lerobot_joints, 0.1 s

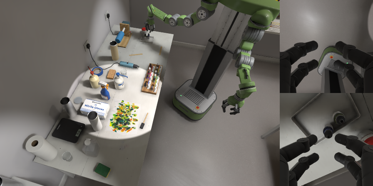R joints 88 41 14 41 140 118 142, 97 -771 111, 0 1 -100, 1 -100 -1, 28, tips 18 -22 146, 18 22 147, -18 22 147, -18 -22 146. L joints 23 19 80 11 55 -142 145, 559 393 291, 1 0 -100, 39 -92 0, 28, tips 19 22 146, 18 -22 146, -18 -22 146, -18 22 147. Torso joints 741. Base. Camera 1414 376 1328, -41 -40 -82, -71 70 1
{"right_j1.pos": 88.5, "right_j2.pos": 40.7, "right_j3.pos": 13.6, "right_j4.pos": 41.0, "right_j5.pos": 140.5, "right_j6.pos": 117.9, "right_j7.pos": 141.5, "right_grip.pos": 22, "right_thumb_x.pos": 18.2, "right_thumb_y.pos": -21.9, "right_thumb_z.pos": 146.3, "right_index_x.pos": 18.4, "right_index_y.pos": 21.9, "right_index_z.pos": 147.0, "right_middle_x.pos": -18.4, "right_middle_y.pos": 21.8, "right_middle_z.pos": 146.6, "right_ring_x.pos": -18.4, "right_ring_y.pos": -21.6, "right_ring_z.pos": 146.5, "left_j1.pos": 22.5, "left_j2.pos": 19.2, "left_j3.pos": 80.1, "left_j4.pos": 11.0, "left_j5.pos": 55.4, "left_j6.pos": -141.6, "left_j7.pos": 145.5, "left_grip.pos": 22, "left_thumb_x.pos": 18.6, "left_thumb_y.pos": 21.8, "left_thumb_z.pos": 146.4, "left_index_x.pos": 18.4, "left_index_y.pos": -21.8, "left_index_z.pos": 146.2, "left_middle_x.pos": -18.4, "left_middle_y.pos": -21.6, "left_middle_z.pos": 146.3, "left_ring_x.pos": -18.4, "left_ring_y.pos": 21.6, "left_ring_z.pos": 146.5, "t1.pos": 740.6, "forward.pos": 0.0, "left.pos": 0.0, "turn_left.pos": 0.0}

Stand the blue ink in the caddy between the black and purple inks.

{"right_j1.pos": 89.2, "right_j2.pos": 42.2, "right_j3.pos": 12.6, "right_j4.pos": 40.1, "right_j5.pos": 140.8, "right_j6.pos": 116.7, "right_j7.pos": 143.2, "right_grip.pos": 22, "right_thumb_x.pos": 18.2, "right_thumb_y.pos": -21.4, "right_thumb_z.pos": 146.3, "right_index_x.pos": 18.4, "right_index_y.pos": 21.8, "right_index_z.pos": 147.0, "right_middle_x.pos": -18.4, "right_middle_y.pos": 21.5, "right_middle_z.pos": 146.8, "right_ring_x.pos": -18.4, "right_ring_y.pos": -21.4, "right_ring_z.pos": 146.4, "left_j1.pos": 22.5, "left_j2.pos": 19.4, "left_j3.pos": 79.9, "left_j4.pos": 11.1, "left_j5.pos": 55.3, "left_j6.pos": -141.5, "left_j7.pos": 145.4, "left_grip.pos": 22, "left_thumb_x.pos": 18.6, "left_thumb_y.pos": 21.9, "left_thumb_z.pos": 146.4, "left_index_x.pos": 18.4, "left_index_y.pos": -22.6, "left_index_z.pos": 146.2, "left_middle_x.pos": -18.4, "left_middle_y.pos": -21.1, "left_middle_z.pos": 146.2, "left_ring_x.pos": -18.4, "left_ring_y.pos": 21.4, "left_ring_z.pos": 146.7, "t1.pos": 740.6, "forward.pos": 0.0, "left.pos": 0.0, "turn_left.pos": 0.0}
